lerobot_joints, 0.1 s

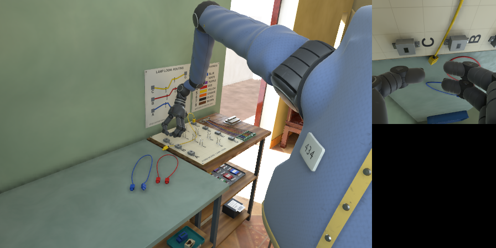R joints 135 67 124 71 54 46 10, 353 -960 73, 29 44 -85, -63 76 18, 26, tips 0 -25 159, 15 23 160, -15 23 160. Torso joints 742. Base. Camera 399 286 684, -10 -91 -40, -100 9 5
{"j1.pos": 134.7, "j2.pos": 67.5, "j3.pos": 123.9, "j4.pos": 70.7, "j5.pos": 54.4, "j6.pos": 46.4, "j7.pos": 10.1, "grip.pos": 17, "thumb_x.pos": 0.0, "thumb_y.pos": -25.1, "thumb_z.pos": 158.6, "index_x.pos": 15.2, "index_y.pos": 23.3, "index_z.pos": 159.9, "middle_x.pos": -15.2, "middle_y.pos": 23.1, "middle_z.pos": 160.0, "t1.pos": 741.8, "forward.pos": 0.0, "left.pos": 0.0, "turn_left.pos": 0.0}

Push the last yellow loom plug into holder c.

{"j1.pos": 134.3, "j2.pos": 66.8, "j3.pos": 123.7, "j4.pos": 71.6, "j5.pos": 53.8, "j6.pos": 45.1, "j7.pos": 9.8, "grip.pos": 17, "thumb_x.pos": 0.0, "thumb_y.pos": -25.3, "thumb_z.pos": 158.6, "index_x.pos": 15.2, "index_y.pos": 23.3, "index_z.pos": 159.8, "middle_x.pos": -15.2, "middle_y.pos": 23.1, "middle_z.pos": 160.0, "t1.pos": 742.0, "forward.pos": 0.0, "left.pos": 0.0, "turn_left.pos": 0.0}
